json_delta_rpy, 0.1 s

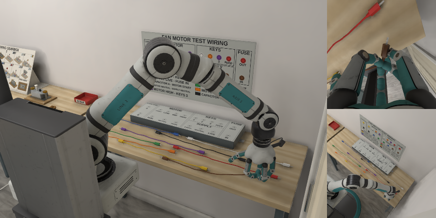R 416 -455 62, 0 1 -100, -100 -3 0, 0, tips 0 -5 133, 23 -7 151, 5 3 133, -6 5 133, -111 -36 130. Base. Camera -489 -626 814, 75 47 -46, 50 -86 -5

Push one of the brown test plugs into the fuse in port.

{"arm": {"position": {"x": -0.9, "y": 3.7, "z": 18.0}, "rotation": {"roll": -0.3, "pitch": -0.1, "yaw": 3.8}, "grip": 0.04, "index": {"index_x": -3.3, "index_y": 0.5, "index_z": -1.5}}}
